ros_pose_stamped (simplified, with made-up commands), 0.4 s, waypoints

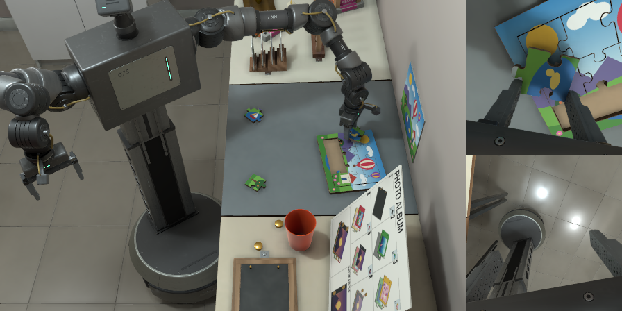R 414 -367 1418, 0 0 -100, 0 -100 0, 110. L 367 651 947, 0 1 -100, 49 -87 -1, 56. Base. Camera 1416 -296 2557, -57 25 -78, 49 87 -8
right_pose: {position: {x: 0.4135, y: -0.3668, z: 1.4184}, orientation: {x: 1.000, y: 0.000, z: 0.000, w: 0.000}}
right_gripper: {position: 0.1100}
left_pose: {position: {x: 0.3670, y: 0.6515, z: 0.9471}, orientation: {x: -0.968, y: -0.252, z: -0.001, w: 0.005}}
left_gripper: {position: 0.0555}
base: {forward: 0.0000, left: 0.0000, turn_left: 0.000}

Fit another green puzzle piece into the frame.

right_pose: {position: {x: 0.4136, y: -0.3666, z: 1.4184}, orientation: {x: 1.000, y: 0.000, z: 0.000, w: 0.000}}
left_pose: {position: {x: 0.4196, y: 0.5728, z: 0.9481}, orientation: {x: -0.998, y: 0.067, z: -0.002, w: 0.002}}
left_gripper: {position: 0.0497}
